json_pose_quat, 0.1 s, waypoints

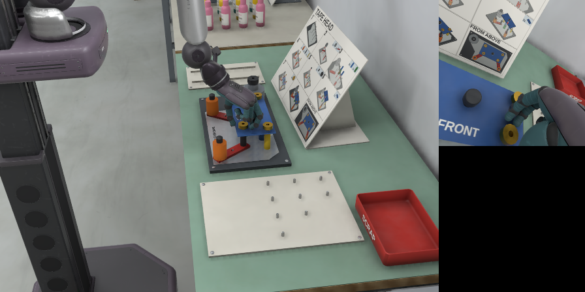R 493 2 91, 0 -1 -100, 96 -29 0, 38, tips 15 21 125, 23 73 126, 6 73 126, -10 40 66, -21 39 60. Base. Camera 330 -1174 845, 7 82 -57, 99 -11 -3
{"arm": {"position": [0.493, 0.002, 0.091], "rotation": [0.003, 0.802, 0.598, -0.003], "gripper": 0.038, "thumb": [0.015, 0.021, 0.125], "index": [0.023, 0.073, 0.126], "middle": [0.006, 0.073, 0.126], "ring": [-0.010, 0.040, 0.066], "little": [-0.021, 0.039, 0.060]}, "base": [0.000, 0.000, 0.000]}

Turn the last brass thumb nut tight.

{"arm": {"position": [0.492, 0.000, 0.091], "rotation": [0.003, 0.680, 0.734, -0.003], "thumb": [0.015, 0.020, 0.125], "index": [0.024, 0.073, 0.126]}, "base": [0.000, 0.000, 0.001]}
